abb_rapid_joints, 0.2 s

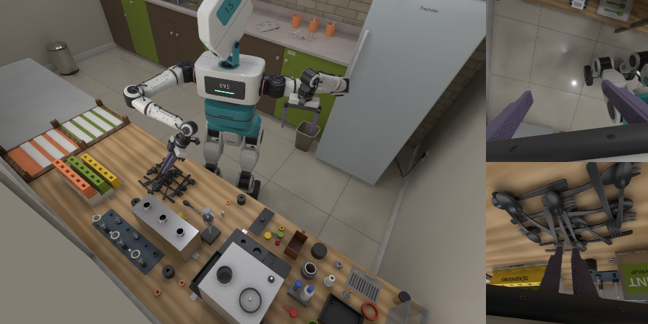R joints 90 29 -103 109 59 -102 -48, 493 -207 93, 37 -46 -81, 78 63 0, 16. L joints 86 105 -47 139 122 -114 41, 199 380 264, 0 0 -100, 0 -100 0, 128. Torso joints 328. Base. Camera 1148 314 1016, -65 -13 -75, -24 97 4
T_ROB_R: MoveAbsJ [90.3,29.0,-103.3,109.3,59.2,-102.0,-48.4], vmax, fine, tool0;
T_ROB_R: g_MoveTo 16.3;
T_ROB_L: MoveAbsJ [86.1,104.8,-46.6,138.6,122.4,-114.1,41.4], vmax, fine, tool0;
T_ROB_L: g_MoveTo 128.0;
Set_torso [327.5];
Set_base [0.0,0.0,0.0];

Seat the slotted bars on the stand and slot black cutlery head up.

T_ROB_R: MoveAbsJ [89.1,21.6,-105.9,109.9,52.8,-99.8,-51.4], vmax, fine, tool0;
T_ROB_L: MoveAbsJ [86.1,104.9,-46.6,138.6,122.5,-114.1,41.3], vmax, fine, tool0;
Set_base [0.3,0.1,0.0];
